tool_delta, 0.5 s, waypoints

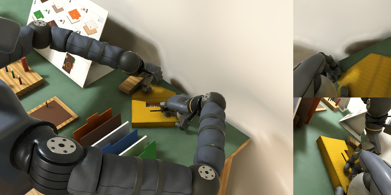R 70 1017 940, -16 97 16, -70 -23 67, 23, tips 17 20 106, 16 73 107, 6 43 74, -10 40 66, -21 39 59. L 9 1035 1125, 3 100 3, -55 4 -83, 15, tips 18 -26 106, 17 -68 108, 6 -43 74, -10 -40 66, -22 -39 60. Camera 1033, -1 69 72, 100 1 0

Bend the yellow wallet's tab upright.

R500499504501500500499t499502500i499500502m500500500r500500500l500500500 L505504498513500500496t499499500i502507496m500500500r500500501l500500501
